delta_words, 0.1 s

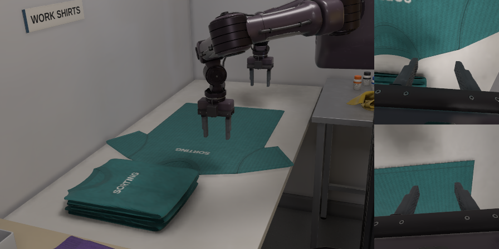R 303 553 1872, 0 100 -1, 92 0 -38, 63. L 68 551 1300, 0 100 0, 93 0 -38, 66. Base. Camera 687, -2 37 93, 100 6 0

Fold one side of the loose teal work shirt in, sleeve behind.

R down 20 L down 20 B500500500
